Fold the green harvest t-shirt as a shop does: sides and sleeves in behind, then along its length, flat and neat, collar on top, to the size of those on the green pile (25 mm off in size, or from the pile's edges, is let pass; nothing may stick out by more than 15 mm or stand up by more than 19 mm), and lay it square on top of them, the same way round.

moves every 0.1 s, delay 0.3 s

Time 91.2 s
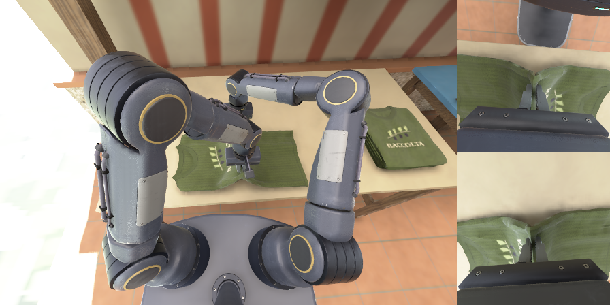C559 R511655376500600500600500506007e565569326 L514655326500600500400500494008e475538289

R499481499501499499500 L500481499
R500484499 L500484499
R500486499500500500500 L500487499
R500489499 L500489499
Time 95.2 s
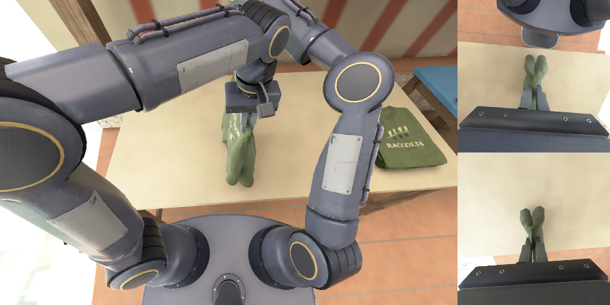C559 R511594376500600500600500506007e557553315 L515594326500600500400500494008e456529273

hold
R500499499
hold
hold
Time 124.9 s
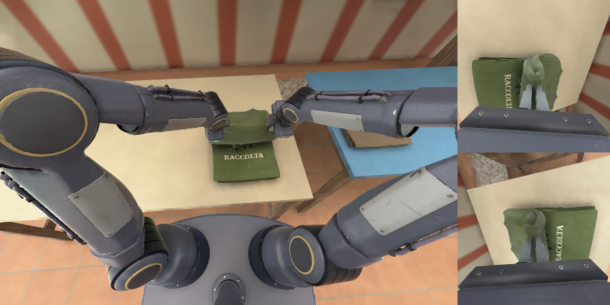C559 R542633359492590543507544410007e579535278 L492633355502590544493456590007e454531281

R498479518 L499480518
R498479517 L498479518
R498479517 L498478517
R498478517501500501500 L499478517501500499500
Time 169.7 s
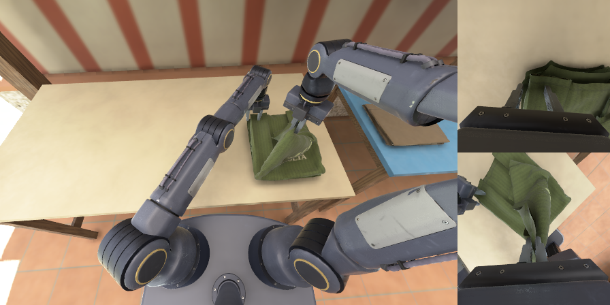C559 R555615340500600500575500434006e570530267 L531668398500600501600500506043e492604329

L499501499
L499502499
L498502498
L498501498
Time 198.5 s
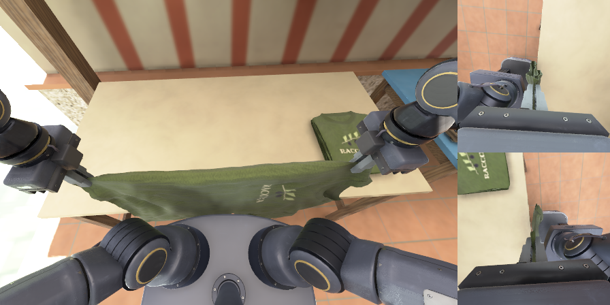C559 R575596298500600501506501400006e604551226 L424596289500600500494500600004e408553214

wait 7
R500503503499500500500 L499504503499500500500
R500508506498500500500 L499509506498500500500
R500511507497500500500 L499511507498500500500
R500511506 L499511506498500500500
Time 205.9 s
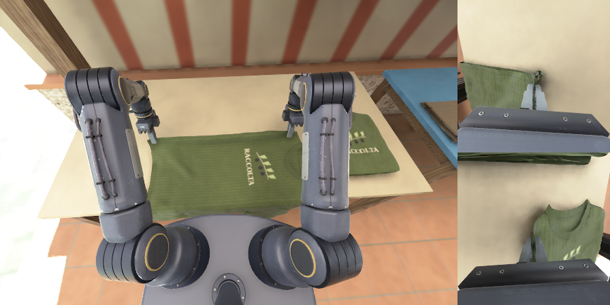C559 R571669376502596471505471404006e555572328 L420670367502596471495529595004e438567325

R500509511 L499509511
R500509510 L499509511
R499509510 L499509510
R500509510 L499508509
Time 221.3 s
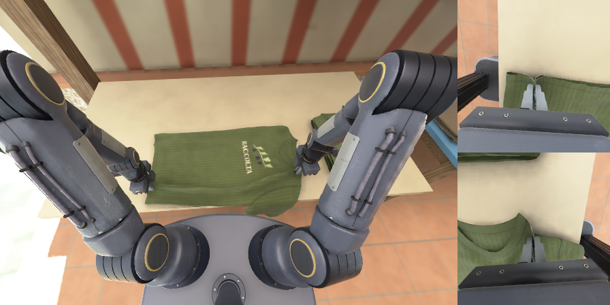C559 R577676334500600500512500401004e568545304 L424676317500600500489500599004e430541296

R500487511 L500486511501500500500
R500486512501500500500 L499485513
R500486513502500500500 L499485513502500500500
R499486513 L499485514
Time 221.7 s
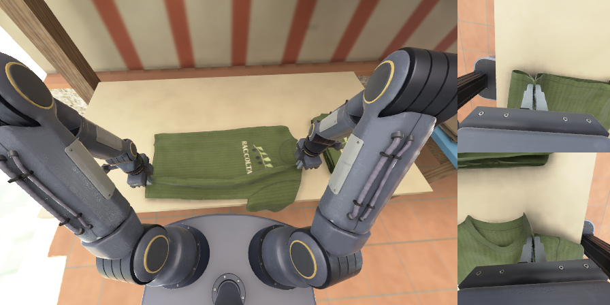C559 R576671338500600502512502401004e567543301 L424670321500600501489499599004e430539291

R499485514502500500500 L499484514502500500500
R500485514 L499484515
R500485513502500500500 L499484515502500500500
R499484514 L500483515
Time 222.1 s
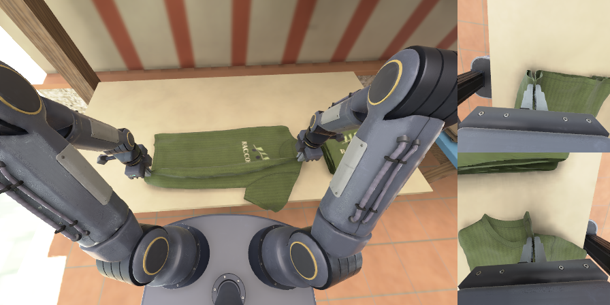C559 R576665344500600504512504401004e566541298 L423664328500600504489496599004e431536287

R499483514502500500500 L500482514501500501500
R500483514e496498498 L499482515502500501500
R500483514502500500500e496498498 L499482514
R499483514e498499498 L499482514502500500500
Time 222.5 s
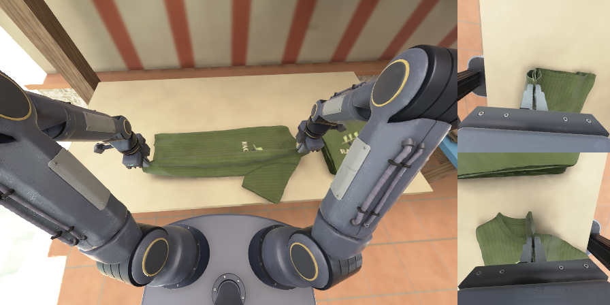C559 R576658351500600506512506401004e566540296 L423656334500600506489494599004e431535284

R499483514502500500500e499499498 L499482514
R499482514e499499499 L499481515502500500500
R499481514502500501500e498499499 L499481516
R499482514e498500500 L499481515502500500500
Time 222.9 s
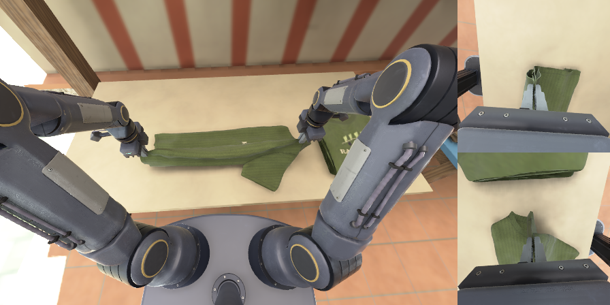C559 R576650357500600508512508401004e565539295 L423649341499600509489491599004e431534281

R500483514502500500500 L499482515
R500483514 L499481515502500500500
R500482515502500500500 L499482515502500500500
R499482515502500500500 L499481515502500500500
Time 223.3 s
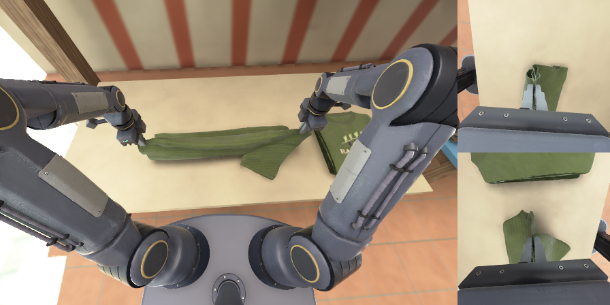C559 R575643364499599511512511401004e564539295 L422640348499599511489489599004e431534280

R499484513502500500500 L500482515502500500500
R499483513503500500500 L500482515502500500500
R500483514 L499482515502500500500
R500483514502500500500 L499482514502500500500e506500505
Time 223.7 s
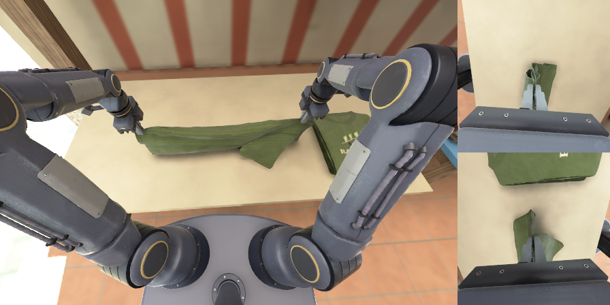C559 R575636370500599513512513402004e564539295 L422634354499599513489487599004e431534280

R499484513502500500500 L499483514502500500500
R499485513502500500500 L499483515502500501500
R500486513502500500500 L499485515503500501500
R500487513502500500500 L500486514
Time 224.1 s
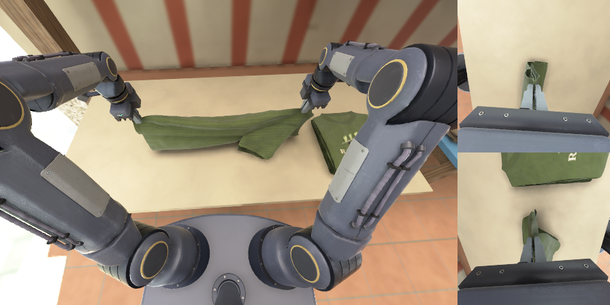C559 R575628377500599516512516402004e563539296 L422625362499599516489484598004e433534282

R499487514503500500500 L499487514502500500500
R499489513 L499488514502500500500
R499490513502500500500 L499489514502500500500
R500491513502500500500 L499490514502500500500
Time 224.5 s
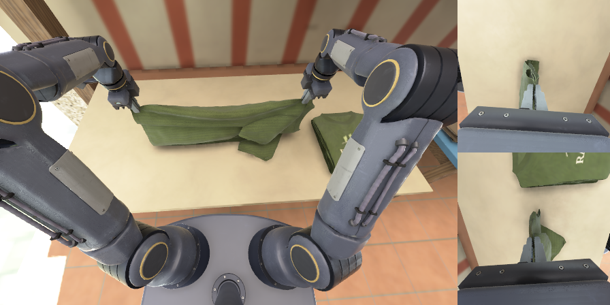C559 R574623382500598518512518402004e563540298 L421619368498598519489481598004e434535284

R500492512502500500500 L499491513502499500500
R500492512502500500500 L500492513
R499492512502500500500 L500492512502500500500
R499494511 L499493511
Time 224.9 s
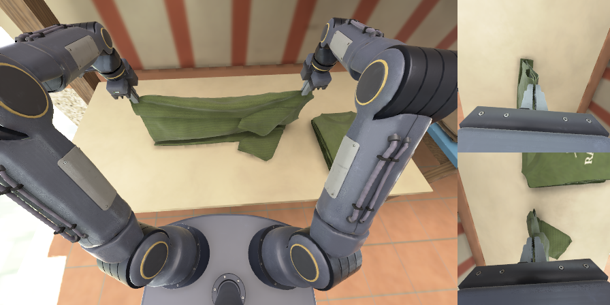C559 R574618389500598521512521403004e562543302 L421614376499598521489479597004e435536289

R499494510502500501500 L499493511502500500500
R500494510 L500495510
R500495508 L500495508
R500497505 L500497505
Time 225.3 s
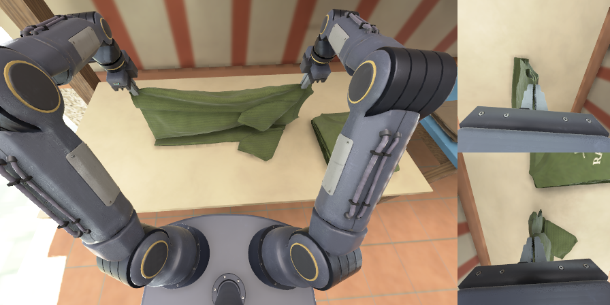C559 R574616395499597523512523403004e562545305 L421611381499597523489476597004e436538292

hold
L500499499
hold
hold
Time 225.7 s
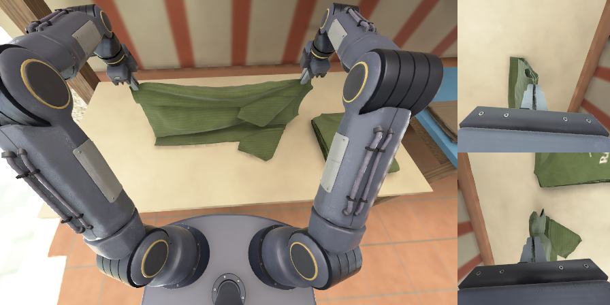C559 R573614398499597524512524404004e562546307 L421610385499597524489476596004e436539294

hold
hold
hold
hold
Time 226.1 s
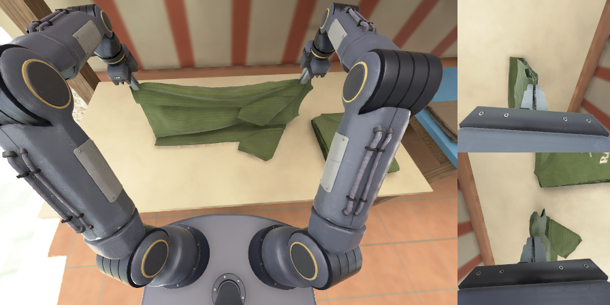C559 R573614398499597524512524404004e562546307 L421610385499597524489476596004e436539294

hold
hold
hold
hold
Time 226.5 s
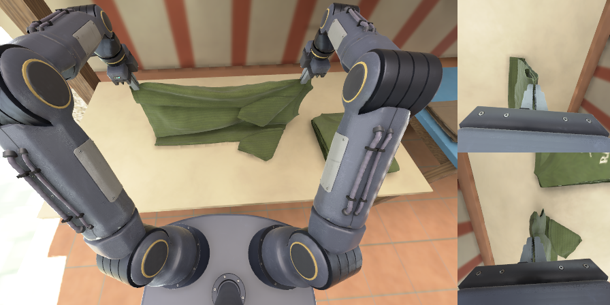C559 R573614398499597524512524404004e562546307 L421610385499597524489476596004e436539294

hold
hold
hold
hold
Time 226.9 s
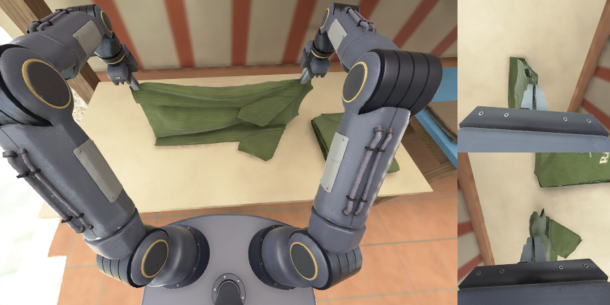C559 R573614398499597524512524404004e562546307 L421610385499597524489476596004e436539294

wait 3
R501499501 L498498501501500500500
R503498503501501499500 L496497503
R503498504 L496497505501500500500
R502498504502500500500 L496497505
R502498504 L497497505501500500500
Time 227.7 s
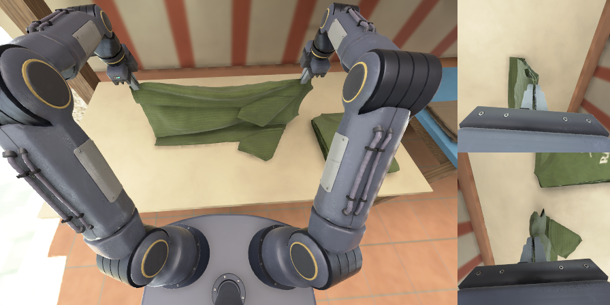C559 R574614399499597524512524404004e562547307 L420610385499597525489475596004e436539295

R502498503 L499497504
hold
L499499499
hold
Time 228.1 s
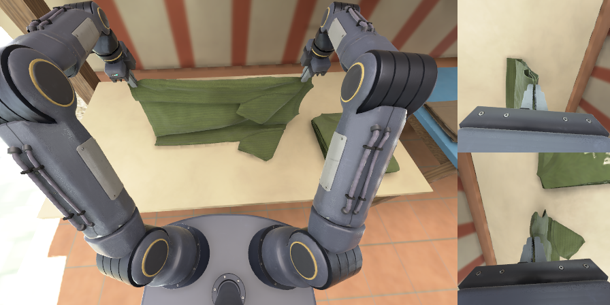C559 R574614401499597526511526404004e562548308 L419609388499597526489474596004e436540296

hold
R501499499
hold
hold
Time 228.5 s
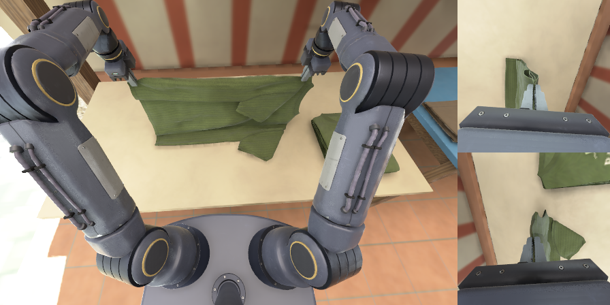C559 R575614401499597526511526404004e562548309 L418609388499597526489474596004e435540297

hold
L500499499
hold
hold
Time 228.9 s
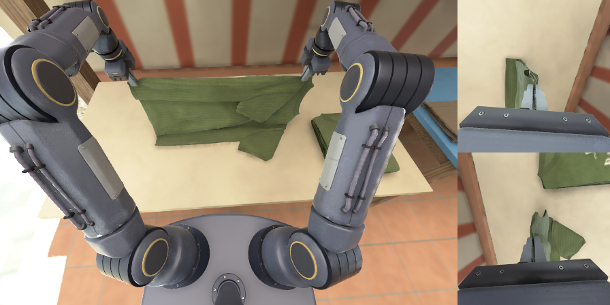C559 R575614401499597526511526404004e562548309 L418609388499597526489474596004e435540297

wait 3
R500495497 L500497498
R501492496 L501494497
R501489494 L501491495501499501500
R501488493 L500490494
R501487492 L500490494500500500500
R502487492e498496496 L499490493
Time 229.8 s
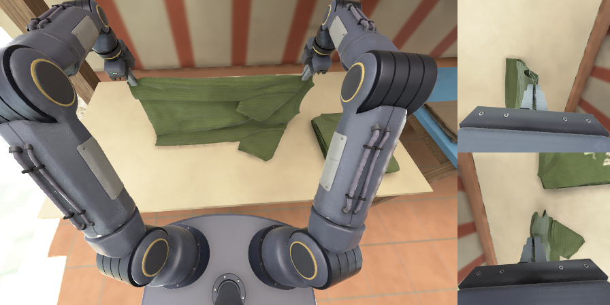C559 R575612400499597526511526404004e563547307 L419607388499597526489474596004e436540295

R502487492e498496495 L500490493
R501488491e500496495 L500491493
R501490492e501497496 L500492494
R501492494e501498497 L500494495
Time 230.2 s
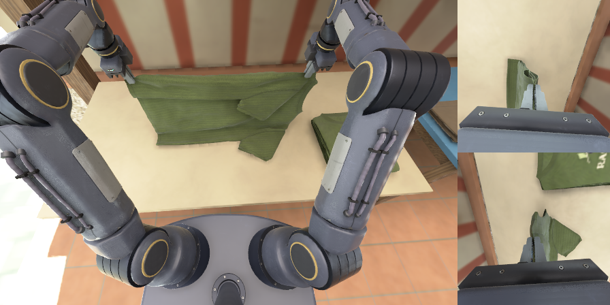C559 R575606398499597526511526404004e562545304 L419603385498596526489474596004e435538293

R501495496e500499500 L500496497
L500498498
hold
R500499499
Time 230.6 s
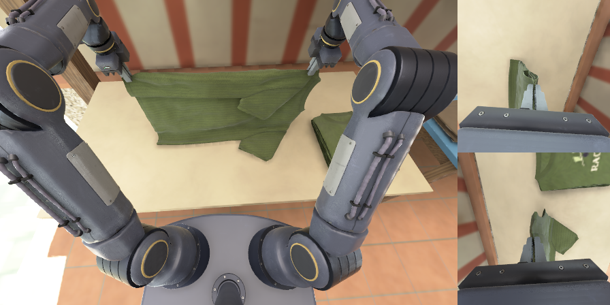C559 R575603395499597526511526404004e563543302 L419600384498596526488474596004e435538291

hold
hold
hold
hold
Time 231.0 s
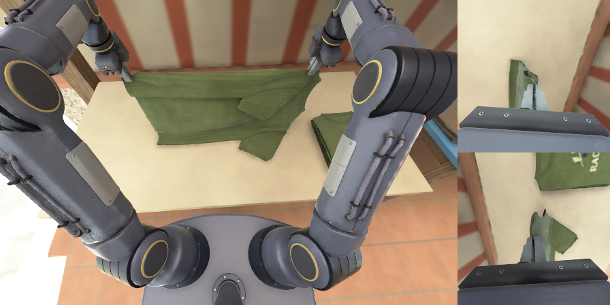C559 R575602395499597526511526404004e563543302 L419600384498597526489474596004e435537291

hold
hold
hold
hold
hold
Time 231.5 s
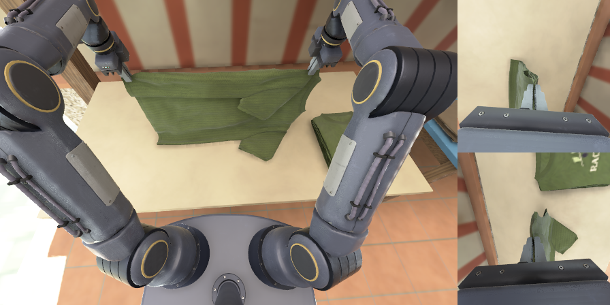C559 R575602395499597526511526404004e563543302 L419600384498597526489474596004e435537291

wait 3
R500502502500500501500 L499501501
R500505505 L499504504501500500500
R501507508501499500500 L499506507
R500508509502499500500 L499507508501500500500
R499509509502500500500 L499508508
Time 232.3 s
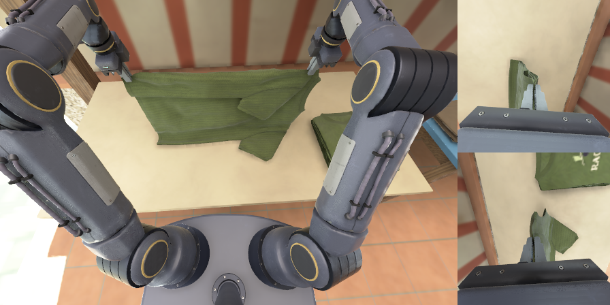C559 R575604396498597526511526404004e563544304 L418601385498596527489473596004e435538292

R499510510 L499509509502500500500
R500510511502500500500 L499509510
R500511511 L499509510502500501500
R500511511502500500500 L500510510502500501500
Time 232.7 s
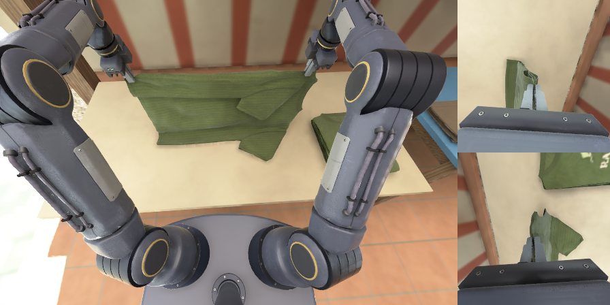C559 R575608401498596527512528405004e562547307 L418605389499596528489472595004e435540296

R500511511502500500500 L500510510
R500511511502500500500 L499510510502500500500
R499511510502500500500 L499509509
R499510509 L499508507
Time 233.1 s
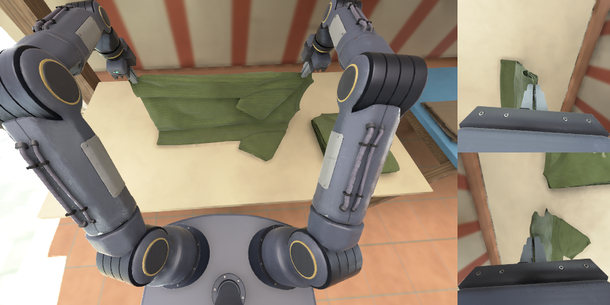C559 R575613406498595530512530405004e562551311 L418610394498595530489470595004e435542300

R500509508 L499508507501500500500
R501508507501500500500 L499507506502500500500
R500506505502500500500 L500505505
L500502502
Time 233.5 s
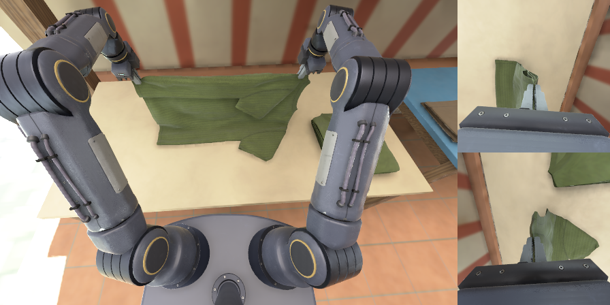C559 R574618411498595531512531406004e562555315 L417614398498595531489469594004e435545304

hold
hold
R501499499
hold
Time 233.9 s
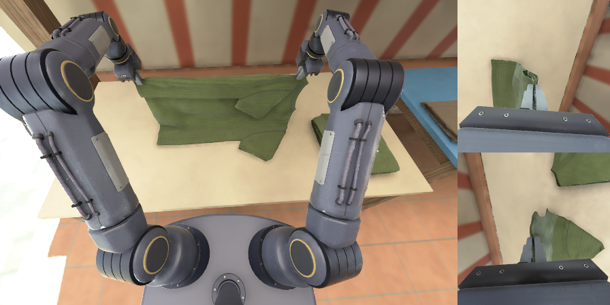C559 R574620412498595532512532406004e562555316 L417616400498595532489468594004e435546305

hold
hold
hold
hold
hold
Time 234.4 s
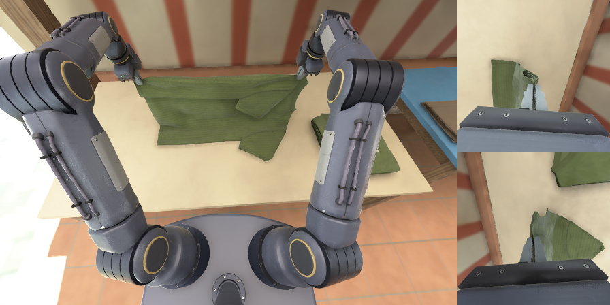C559 R574620413498595532512532406004e562556316 L417616400498595532489468594004e435546305

hold
hold
hold
hold
R500499499
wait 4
R501501497 L500501496
R501503494501501499500 L501503494
R501504492 L501504493501499501500
R501504492 L500505492
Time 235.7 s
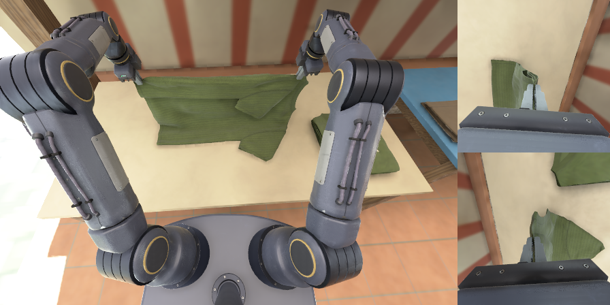C559 R574620413498595532512532406004e562556316 L417616399498595532489468594004e435546305

R501505492 L500505492501500500500
R501505492 L501505492
R501505491 L501505492
R501506491501500500500 L500506491
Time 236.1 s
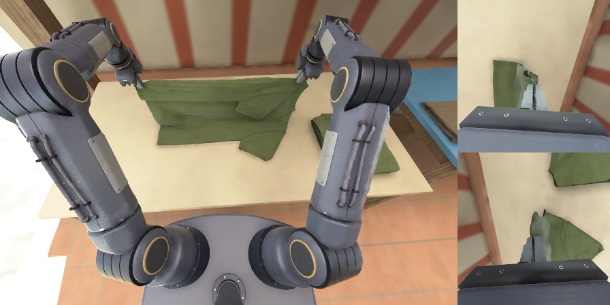C559 R575623409499594533511533406004e562553314 L418619396498594533488467594004e435544302

R501506491 L500507490
R501506490 L500507490501500500500
R501507490 L501507490e503497496
R501507490501500500500 L501507489
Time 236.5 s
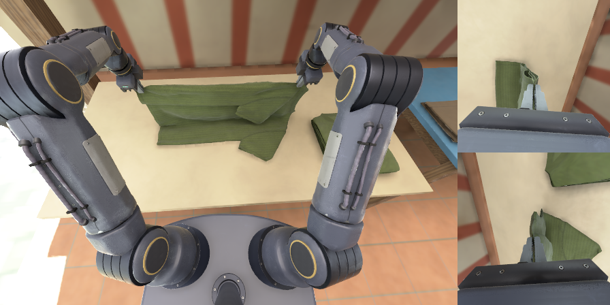C559 R575625406498594534511534407004e563551312 L418622393498594534488466593004e435543300

R501507490 L501508489
R500507490501500500500e498496497 L500508489501500501500
R500507489e498496496 L500508488
R501508488e500497496 L500509488501500500500
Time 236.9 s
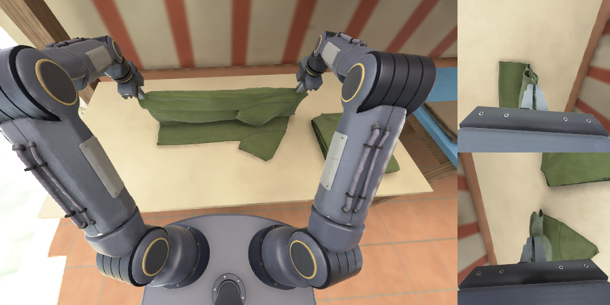C559 R575629402498594534511534407004e564548309 L418626389498594534488466593004e435541297

R501508489501500500500 L501509488
R501508489 L501509488
R501508488 L501509488
R501509488 L500510487501500500500
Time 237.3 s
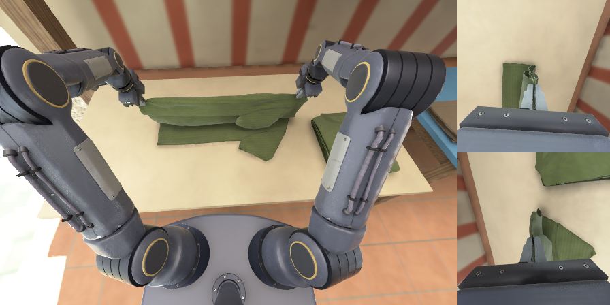C559 R575633398498594535511535407004e564546306 L419630384498593536489464593004e434539294

R501509488501500500500 L500510487
R501509488 L501510487
R501510488501500500500 L501510487501500500500
R501510488 L501510487
